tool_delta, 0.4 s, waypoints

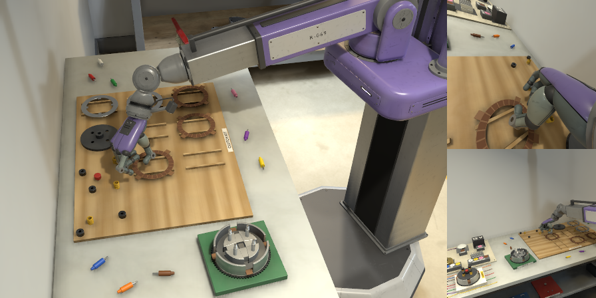R -211 951 980, 17 98 -14, -63 0 -78, 18, tips 17 22 105, 17 74 105, 6 36 87, -8 31 79, -18 32 70. Base. Camera 1847, 0 67 74, 100 0 0

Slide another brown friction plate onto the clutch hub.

R494501526500499499499t500500500i500499500m500500500r500500500l500500501 B500500500
